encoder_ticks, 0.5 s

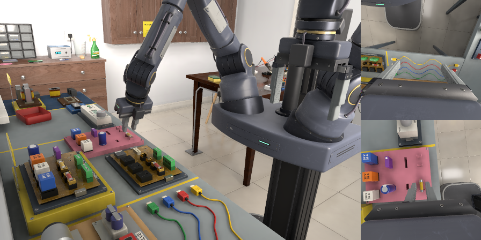R joints -18 45 -23 104 -44 44 -52, 463 -284 57, 0 -42 -91, -100 2 -1, 24. L joints -22 2 -17 109 -21 72 11, 361 256 265, 0 0 -100, 0 100 0, 110. Torso joints 516. Base. Camera 855 522 414, -57 -75 -35, -80 60 3
1838,2562,1784,3228,1549,2550,1451,24,1802,2066,1853,3293,1813,2866,2179,110,516,0,0,2048

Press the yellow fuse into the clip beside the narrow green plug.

1847,2591,1780,3225,1541,2522,1467,24,1802,2066,1853,3293,1813,2866,2179,110,516,0,0,2048
